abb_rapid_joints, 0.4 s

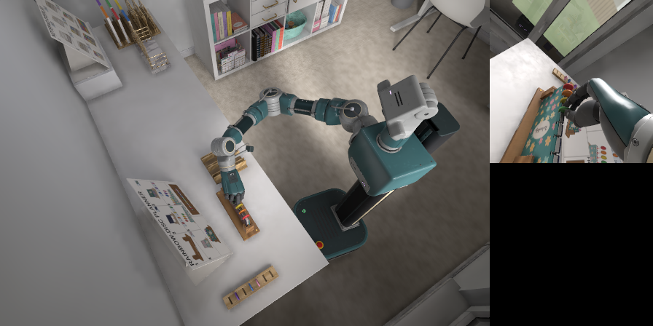R joints 64 47 -59 91 111 -66 -66, 556 -79 920, 18 25 -95, -11 97 23, 0, tips 15 39 124, 24 53 126, 6 54 125, -10 43 56, -22 41 51. Torso joints 627. Base. Camera 633 310 1990, -13 -44 -89, -95 32 -1
MoveAbsJ [64.0,47.1,-58.9,91.3,111.1,-66.3,-66.2], vmax, fine, tool0;
g_MoveTo 0.0;
Set_thumb [14.7,39.1,123.7];
Set_index [23.9,53.0,125.7];
Set_middle [5.5,54.0,125.2];
Set_ring [-10.3,42.9,56.2];
Set_little [-21.8,41.4,51.2];
Set_torso [627.2];
Set_base [0.0,0.0,0.0];

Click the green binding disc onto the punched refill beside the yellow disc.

MoveAbsJ [64.3,47.1,-58.7,91.6,111.0,-66.5,-65.8], vmax, fine, tool0;
Set_thumb [16.8,55.2,117.7];
Set_index [21.4,43.8,121.6];
Set_middle [5.1,45.8,121.4];
Set_ring [-10.7,42.5,55.6];
Set_little [-21.4,41.3,51.2];
